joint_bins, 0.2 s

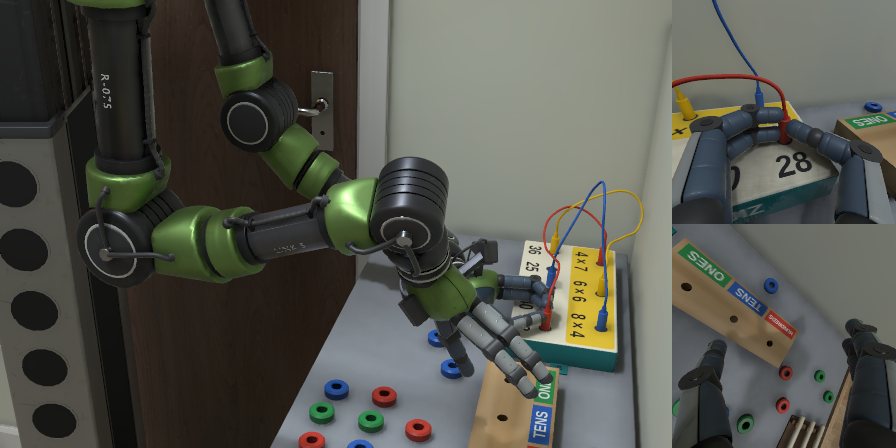R joints 20 -11 122 25 -105 39, 466 -315 142, 58 -21 -79, 35 -81 47, 126, tips 0 -75 146, 12 74 147, -12 74 147. L joints -18 7 54 105 -55 -33, 589 -65 58, 86 -51 -4, -51 -86 -9, 3, tips 0 10 127, 12 -9 130, -12 -10 131. Torso joints 694. Base. Camera 294 -1109 713, -1 90 -44, 100 1 0

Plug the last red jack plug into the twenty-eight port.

128 128 128 128 128 128 255 128 128 128 128 128 128 128 128 128 127 128 127 129 128 127 103 128 148 134 128 112 133 128 111 133 128 128 128 128
